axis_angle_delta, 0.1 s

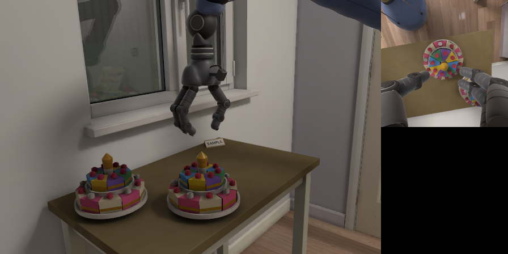R 756 1 232, 3 3 -100, 69 73 4, 64, tips 0 -44 170, 15 43 172, -15 43 172. Base. Camera 595 790 441, 23 -94 -25, -97 -23 -4

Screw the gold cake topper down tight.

done
